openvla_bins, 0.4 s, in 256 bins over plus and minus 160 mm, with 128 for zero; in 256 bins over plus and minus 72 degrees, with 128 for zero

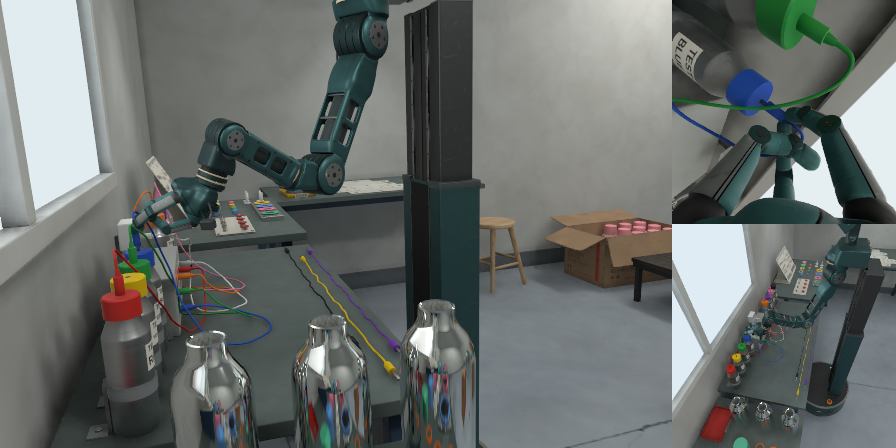R -374 11 1033, -85 51 -13, -46 -84 -27, 17, tips 0 29 105, 9 5 153, -9 5 153. Base. Camera 447, -5 -98 -20

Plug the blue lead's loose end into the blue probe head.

128 133 129 128 128 128 37 128 128 128 128 128 128 128 128 128 128 128 128
